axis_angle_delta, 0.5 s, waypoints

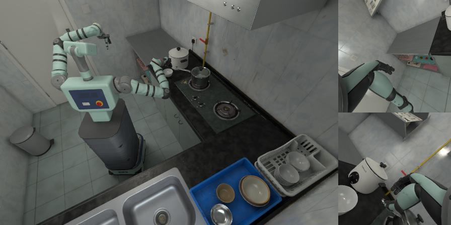R 478 -545 221, 38 -35 -86, 67 -54 52, 28, tips 13 19 105, 18 60 105, 3 59 106. L 530 -26 402, 0 0 -100, -100 0 0, 81, tips 13 10 103, 18 -89 104, 3 -90 105. Base. Camera -823 -588 1061, 64 4 -77, -1 -100 -5

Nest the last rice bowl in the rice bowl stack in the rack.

right position: 4.4 3.3 -7.1; rotation: 0.20 0.10 0.97 10.0; gripper: 2.8; thumb: 0.0 0.0 0.0; index: 0.0 0.0 0.0; middle: 0.0 0.0 0.0
left position: 0.1 0.1 0.0; rotation: -0.69 0.71 0.12 0.1
base: 0.0 0.0 0.0
